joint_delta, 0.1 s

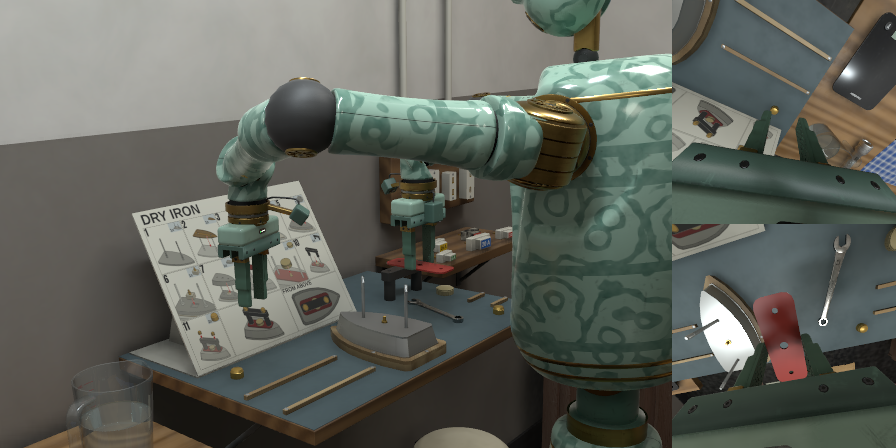R joints 94 27 -99 117 116 -99 133, 366 -71 140, -1 0 -100, -19 -98 0, 48. L joints 111 47 -120 96 -105 84 24, 496 282 152, 0 0 -100, -7 100 0, 36. Torso joints 372. Base. Camera -249 1285 525, 49 -84 -21, -87 -50 -3

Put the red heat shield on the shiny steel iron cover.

R523430510442534498509496 B500500500
